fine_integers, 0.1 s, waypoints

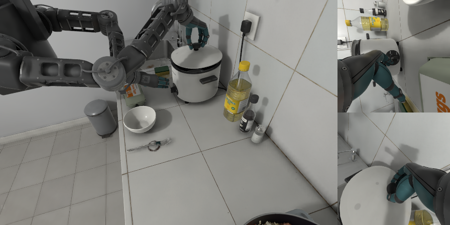R 735 -87 266, 4 0 -100, 95 30 3, 36, tips 16 20 124, 22 71 126, 4 71 126, -12 64 122. L 525 -55 82, 41 67 -62, -83 56 5, 96, tips 15 12 123, 21 -106 124, 4 -106 125, -13 -107 122. Camera 437 -827 606, 12 71 -69, 96 -26 -10
73474,-8677,26569,18343,25108,280,3576,1565,2021,12445,2170,7075,12571,366,7119,12559,-1237,6431,12177,52454,-5545,8166,-10531,20527,5767,9600,1510,1200,12308,2107,-10569,12422,399,-10623,12529,-1252,-10687,12156

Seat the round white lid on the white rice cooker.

73280,-8626,24769,18374,25077,294,2192,1742,4511,11781,2025,5519,12167,438,6226,12260,-1239,6425,12180,52584,-5615,8259,-10531,20523,5765,9600,1510,1200,12309,2107,-10569,12422,399,-10623,12529,-1252,-10687,12156
